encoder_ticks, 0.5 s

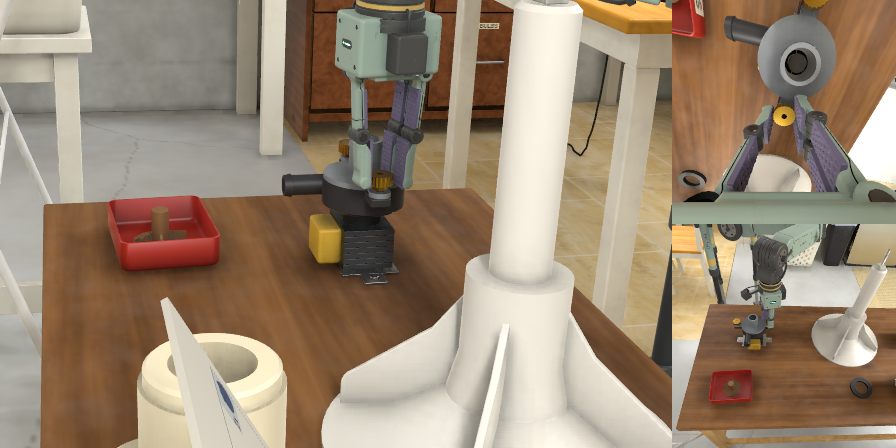R joints -59 101 79 102 77 98 45, 713 55 780, 0 0 -100, -100 0 0, 24. Torso joints 474. Camera 1211 951 1106, -42 -83 -35, -90 44 4
1379,3193,2946,3211,2927,3165,2558,24,474

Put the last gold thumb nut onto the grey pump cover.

1380,3181,2937,3212,2936,3176,3353,15,475
